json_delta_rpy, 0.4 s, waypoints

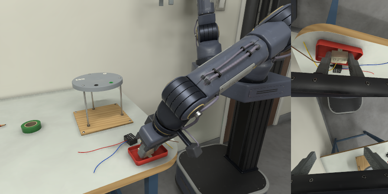R 362 -104 1226, 0 0 -100, 0 100 0, 110. L 606 401 824, 19 -47 -86, 93 37 1, 37. Camera 742 838 1172, -26 -89 -38, -96 29 -1

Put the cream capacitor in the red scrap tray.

{"right": {"position": {"x": 0.1, "y": 0.3, "z": 0.0}}, "left": {"position": {"x": 0.4, "y": -0.2, "z": -1.1}, "rotation": {"roll": 0.2, "pitch": 0.4, "yaw": 0.0}, "grip": 0.47}}
